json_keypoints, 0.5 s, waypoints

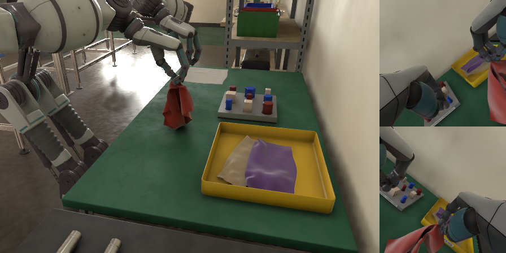R 591 -198 1008, 20 0 -98, 97 14 20, 0, tips 21 66 149, 31 81 154, 6 66 150. L 590 -4 1007, 20 0 -98, -97 14 -20, 0, tips 17 -63 148, 30 -55 151, 6 -67 156. Base. Camera 840 -1034 1303, -20 86 -47, 97 23 0
{"right": {"points": [566.9, -198.6, 1125.2, 581.2, -199.6, 1005.6, 600.6, -196.8, 1009.5], "thumb": [20.7, 66.2, 148.6], "index": [30.7, 80.7, 153.9], "middle": [5.7, 66.3, 150.4]}, "left": {"points": [565.7, -4.2, 1124.5, 580.3, -2.9, 1004.9, 599.7, -5.7, 1009.0], "thumb": [17.2, -62.8, 148.4], "index": [29.9, -55.0, 151.0], "middle": [5.7, -67.2, 155.6]}, "base": [0.0, 0.0, 0.000]}

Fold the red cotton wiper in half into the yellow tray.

{"right": {"thumb": [25.8, 89.4, 135.5], "index": [29.7, 58.6, 145.7], "middle": [6.6, 64.0, 148.8]}, "left": {"thumb": [25.6, -85.6, 136.4], "index": [28.3, -40.5, 143.1], "middle": [7.1, -52.1, 147.8]}}
